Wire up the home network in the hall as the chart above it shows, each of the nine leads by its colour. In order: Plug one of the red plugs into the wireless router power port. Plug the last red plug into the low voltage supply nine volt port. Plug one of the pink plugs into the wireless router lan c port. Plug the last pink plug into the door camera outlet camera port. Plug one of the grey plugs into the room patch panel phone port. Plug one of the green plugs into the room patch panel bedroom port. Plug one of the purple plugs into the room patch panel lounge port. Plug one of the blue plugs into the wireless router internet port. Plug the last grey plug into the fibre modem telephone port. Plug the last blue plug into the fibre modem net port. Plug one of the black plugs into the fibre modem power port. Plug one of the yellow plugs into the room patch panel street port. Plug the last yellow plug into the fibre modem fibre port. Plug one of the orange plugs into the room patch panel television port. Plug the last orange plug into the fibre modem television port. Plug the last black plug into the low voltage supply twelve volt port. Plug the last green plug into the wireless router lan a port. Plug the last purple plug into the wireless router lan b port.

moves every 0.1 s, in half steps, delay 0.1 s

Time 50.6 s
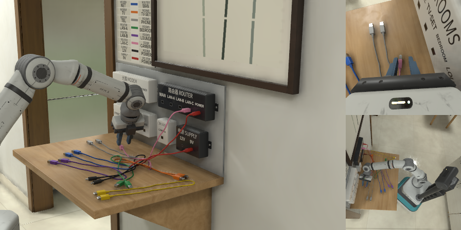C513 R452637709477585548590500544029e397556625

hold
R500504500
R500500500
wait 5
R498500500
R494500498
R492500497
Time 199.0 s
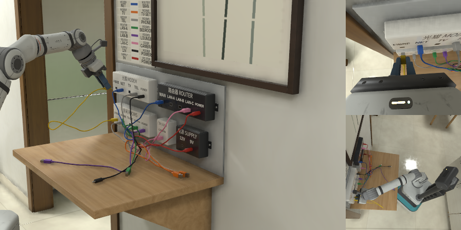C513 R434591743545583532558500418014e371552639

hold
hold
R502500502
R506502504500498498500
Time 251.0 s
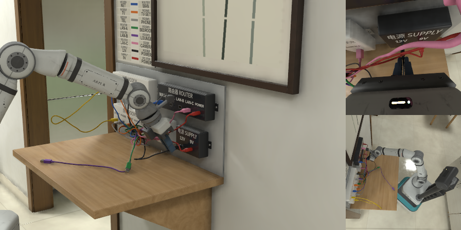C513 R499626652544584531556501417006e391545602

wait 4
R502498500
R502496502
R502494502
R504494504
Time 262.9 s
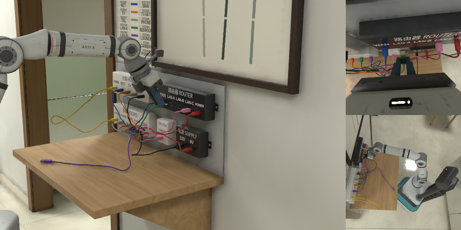C513 R489591666543585530558500418014e382541604

R502500500
R506498502500498498500
R510498505500496494500
R510498505
R510500507
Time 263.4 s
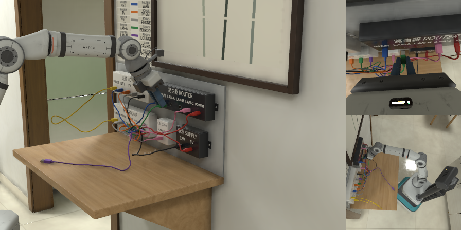C513 R490591666544584531559499419014e383541604

R510500507
R510500507
R508498505
R508498507
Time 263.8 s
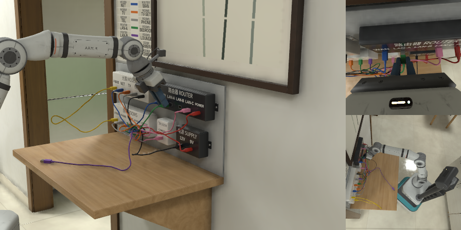C513 R492591668544584531559499419014e384542605

R510500507
R512500507
R512500507502500498500
R513500509
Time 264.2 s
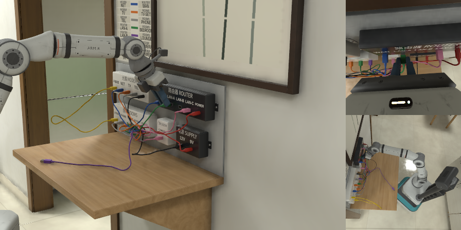C513 R494591669544584531559499419014e386543606

R515500511
R517500511
R519500513
R517500511
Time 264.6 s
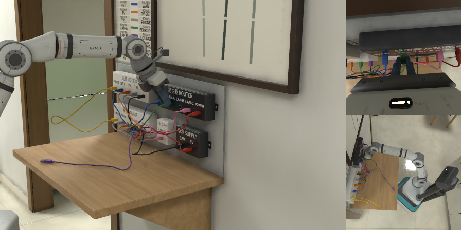C513 R495591670544585531559499419014e388544607

R521500513
R504502502500500500500
R504502502502498496500
hold
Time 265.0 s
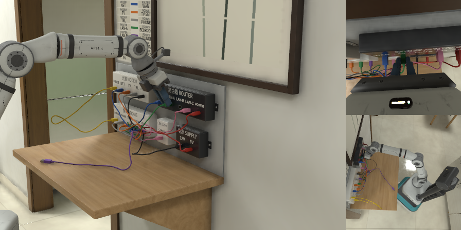C513 R495591670542585530559499419014e388544608

R504500502500500498500
hold
hold
R502500500502498496500
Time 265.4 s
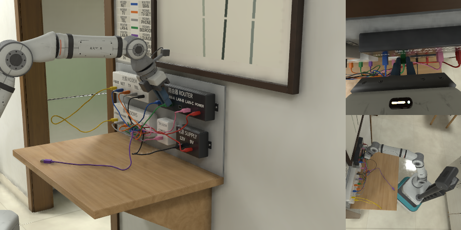C513 R495591670544585531559499419014e388544607

R500500498
hold
R500498498500500500500
hold
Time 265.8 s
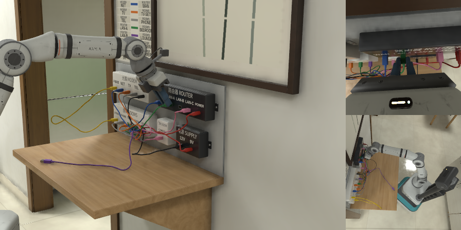C513 R495591670545584532560499420014e387543606

hold
R500500498500500500510
R500500498500500500509
hold
R498500500
hold
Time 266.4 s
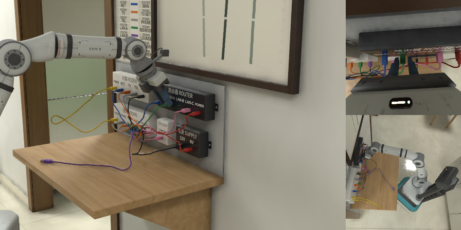C513 R495591669545584532560499420024e387543606

hold
hold
hold
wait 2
R485486489
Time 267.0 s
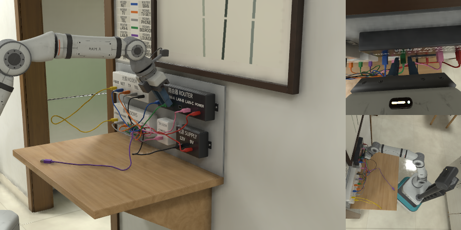C513 R495591669545584532560499420023e387543606

R467472478
R446464462
R435472457500498500500
R431486461500488500500
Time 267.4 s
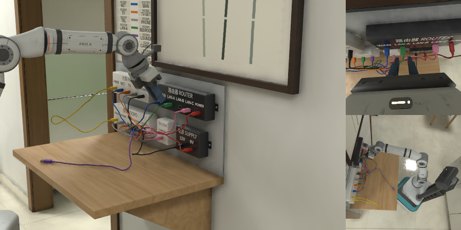C513 R487586664545584532560499420023e380540603

R432498473500474502500
R433512485498460502500
R430520495498450502500
R422528503500442500500
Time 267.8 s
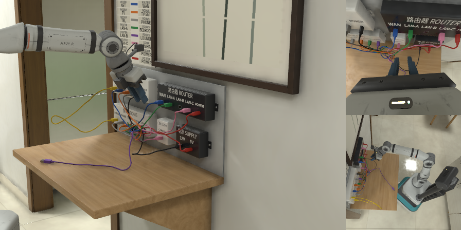C513 R472587659537584540575499434023e368535596

R415536508500436500500
R407540512498432502500
R405544513498428502500
R403546513498426502500
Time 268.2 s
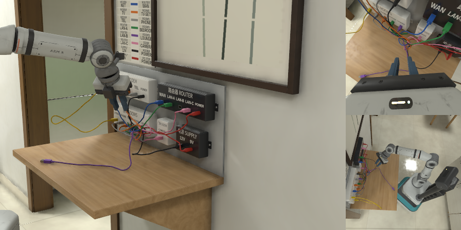C513 R454594661515584552597499474023e362534592

R403546511498426500500
R401546511498426500500
R403546509498428502500
R403546507498428502500
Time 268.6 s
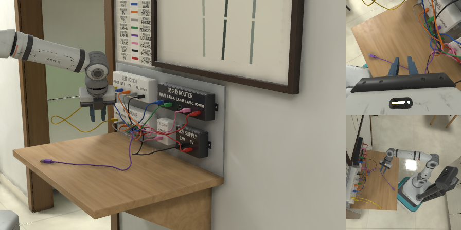C513 R434604663487585552596499527023e360534592

R403546505498426500500
R405546505500426500500
R410544504500428500500
R416544504498434500500
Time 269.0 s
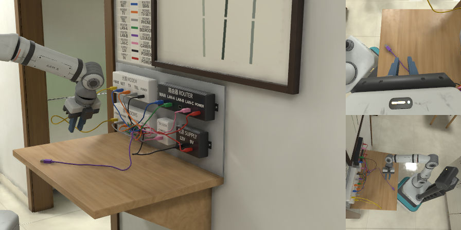C513 R414613664463585538570499571023e361534594

R424540503498440500500
R434538501498446500500
R444536500500452500500
R456536501500466500500
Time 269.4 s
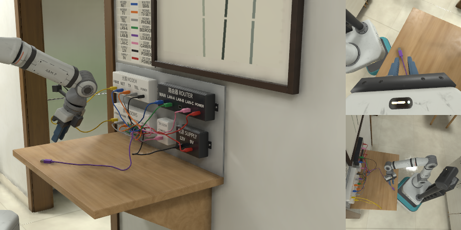C513 R399622665451585518534500594023e362535598

R470532502500480500500
R484520501500490500500
hold
hold
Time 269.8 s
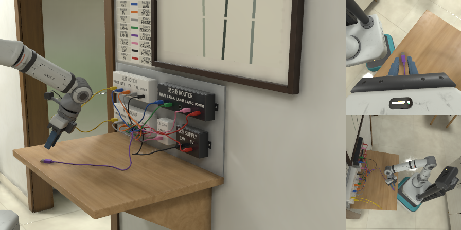C513 R393627665449585511521500598023e363535601

R500498500
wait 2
R496518500
R494536500
R492548499
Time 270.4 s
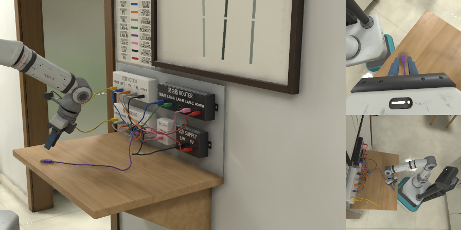C513 R393628665449585511521500598023e363535601

R492548501498500498500
R492542501
R494530502
hold
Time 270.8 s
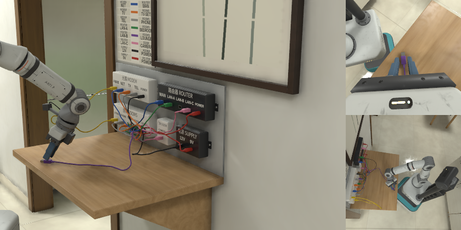C513 R391638665450586510521500598023e366536604

R500504500
hold
R500500500
R500500500500500500477
hold
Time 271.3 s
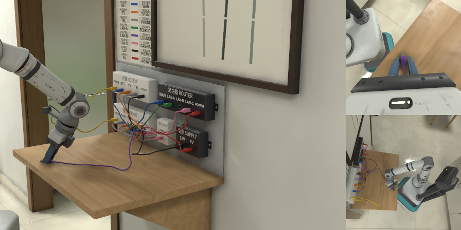C513 R391640665450586511521500598023e366536605

hold
hold
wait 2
R500496500
R502476500
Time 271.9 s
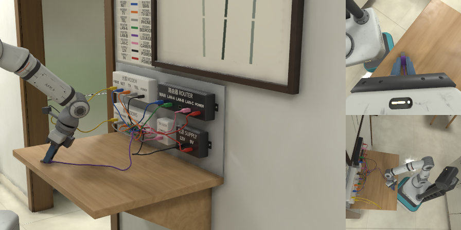C513 R391640665450586511521500598014e366536605

R506456500500502500500
R516446499500512500500
R530444498500526502500
R548448495502540502500
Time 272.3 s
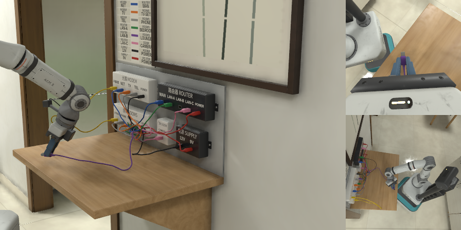C513 R393632665450586512524500597014e364535602

R567452495502548500500
R581452492500556500500
R591452490500564500500
R599450489500568500500
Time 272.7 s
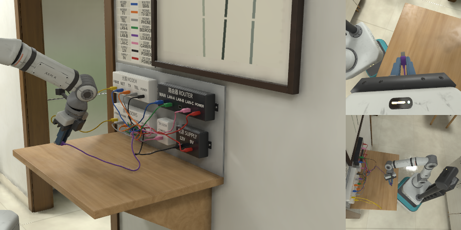C513 R405622664456585528555500584014e362534597

R605446489500572500500
R607446487500572500500
R609446485500572500500
R609446483500572500500
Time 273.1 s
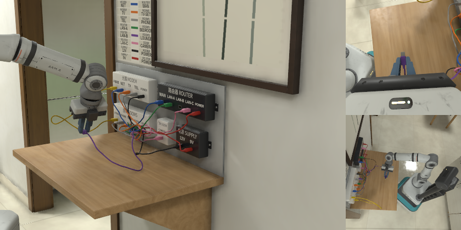C513 R427611662475585546589501546014e362534593

R609446483500574500500
R609446483500574498500
R610444481500572498500
R608444481500572498500
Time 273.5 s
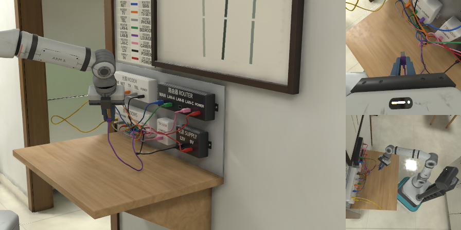C513 R450600658501585552600501496014e364534592

R606442479500570500500
R602446481500568500500
R596454481500564500500
R587470484500556498500
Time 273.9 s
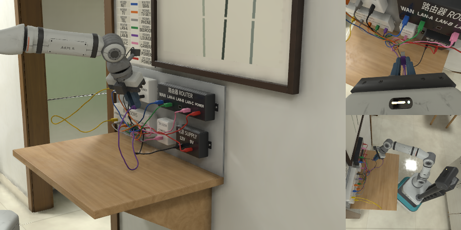C513 R472588654526586545585501448014e370536594

R579490485500550498500
R568516497500536498500
R556534506500524500500
R547534515500512500500
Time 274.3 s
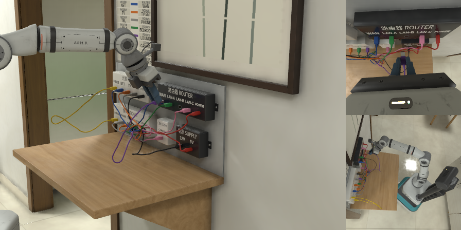C513 R489586651540585533562501422014e378538598

R537522521
R521510515
hold
hold
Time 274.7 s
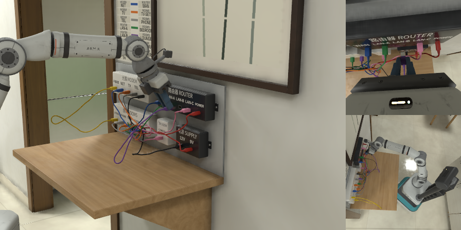C513 R496591655542586530558501418014e386542601

hold
hold
hold
hold
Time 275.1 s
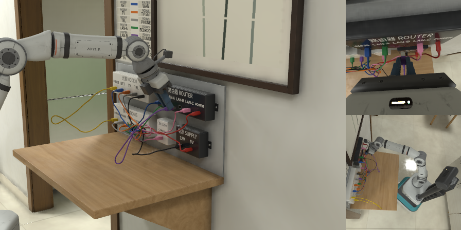C513 R496591655542585530558501418014e386542601

hold
R502500502
R506500504
R508500507498502502500
R508498507
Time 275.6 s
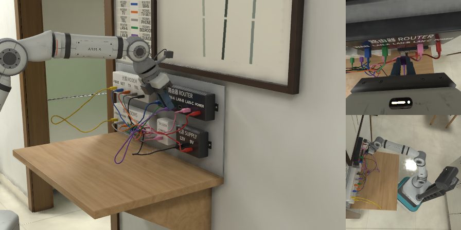C513 R497591655542586530558501418014e386542601

R508498507498500502500
R510500507498500502500
R512500507
R510500507
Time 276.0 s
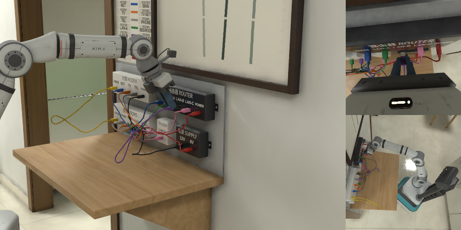C513 R499591657541587528557500418014e389544603

R508500505
R508500507
R510498507
R510498507
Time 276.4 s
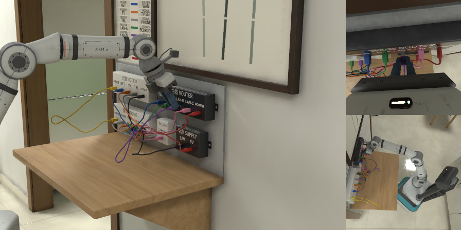C513 R501591658541587528557500418014e391545604

R510500507
R512500507
R512500507
R513500509
